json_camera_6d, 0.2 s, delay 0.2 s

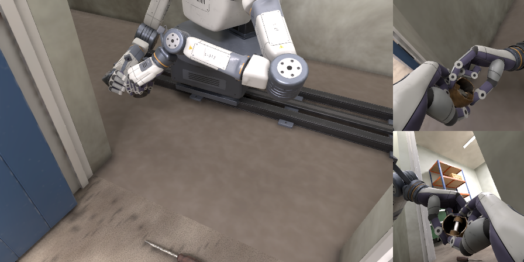R -196 -149 921, 82 43 -38, -34 -17 -92, 20, tips 14 22 124, 15 70 125, 6 45 63, -10 43 56, -22 41 51. L -191 -133 919, -19 60 77, 92 -17 36, 25, tips 14 -19 124, 16 -73 125, 6 -45 63, -10 -42 56, -22 -42 51. Base. Camera 746, 1 -74 -67
{"right": {"position": [-0.196, -0.149, 0.921], "rotation": [0.466, -0.885, -0.006, -0.341, -0.173, -0.924], "gripper": 0.020, "thumb": [0.014, 0.022, 0.124], "index": [0.015, 0.070, 0.125], "middle": [0.006, 0.045, 0.063], "ring": [-0.010, 0.043, 0.056], "little": [-0.022, 0.041, 0.051]}, "left": {"position": [-0.191, -0.133, 0.919], "rotation": [-0.352, -0.777, 0.522, 0.917, -0.174, 0.359], "gripper": 0.025, "thumb": [0.014, -0.019, 0.124], "index": [0.016, -0.073, 0.125], "middle": [0.006, -0.045, 0.063], "ring": [-0.010, -0.042, 0.056], "little": [-0.022, -0.042, 0.051]}, "base": [0.000, 0.000, 0.000]}

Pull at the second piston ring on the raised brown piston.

{"right": {"position": [-0.195, -0.149, 0.919], "rotation": [0.465, -0.885, -0.003, -0.342, -0.176, -0.923], "gripper": 0.006, "thumb": [0.020, 0.063, 0.107], "index": [0.023, 0.027, 0.104], "middle": [0.006, 0.044, 0.063], "ring": [-0.010, 0.044, 0.055], "little": [-0.021, 0.041, 0.051]}, "left": {"position": [-0.193, -0.130, 0.927], "rotation": [-0.353, -0.777, 0.522, 0.917, -0.176, 0.358], "gripper": 0.010, "thumb": [0.019, -0.063, 0.107], "index": [0.022, -0.031, 0.106], "middle": [0.006, -0.045, 0.063], "ring": [-0.010, -0.042, 0.057], "little": [-0.022, -0.042, 0.052]}, "base": [0.000, 0.000, 0.000]}
